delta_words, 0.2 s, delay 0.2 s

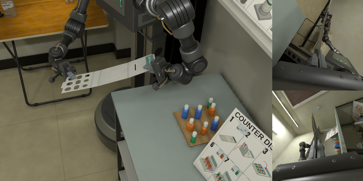R -287 1033 1092, 51 -33 -80, 22 94 -25, 2. L 64 906 1032, -62 43 66, -38 -90 23, 1. Base. Camera 1964, 1 71 70, 100 -2 0

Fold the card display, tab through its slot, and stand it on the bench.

R left 3 up 40 near 17 tipleft 23 close 2 L left 3 up 4 away 5 tipaway 3 ccw 8 tipright 8 close 1 B500500500
